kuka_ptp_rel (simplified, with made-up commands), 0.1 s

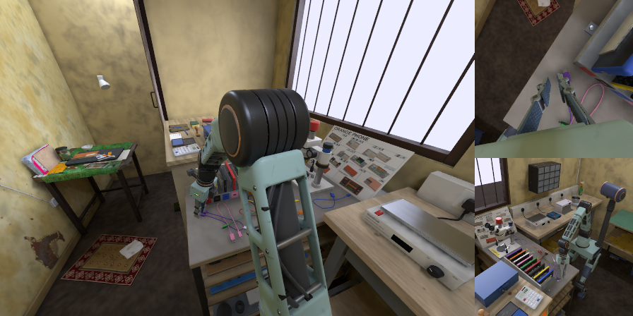R joints -6 20 1 109 15 40 -54, 523 108 861, 17 20 -97, 76 -65 0, 20. Torso joints 227. Base. Camera 7 107 1391, 83 -27 -48, -31 -95 0

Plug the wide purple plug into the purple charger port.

PTP_REL {A1 -0.07, A2 0.34, A3 0.10, A4 0.21, A5 0.07, A6 -0.59, A7 0.00}
